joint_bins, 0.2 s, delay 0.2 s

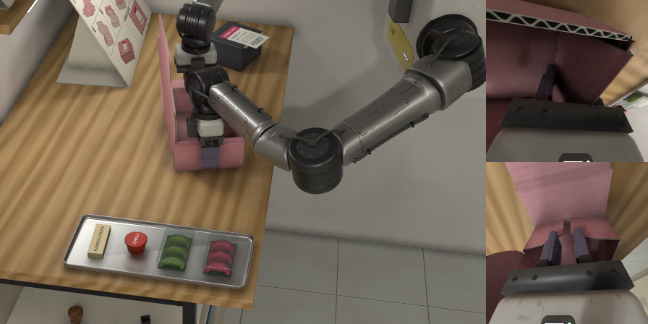R joints 91 21 -102 86 91 -78 -30, 566 -64 77, 1 0 -100, -99 -10 -1, 24. L joints 67 31 -75 93 66 -103 64, 546 166 29, -2 19 -98, -9 98 19, 39. Torso joints 274. Base. Camera 664 1615 1123, -11 -79 -60, -99 10 5

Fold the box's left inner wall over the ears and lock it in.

130 127 125 128 130 131 128 69 130 128 125 128 129 128 130 59 128 128 128 128
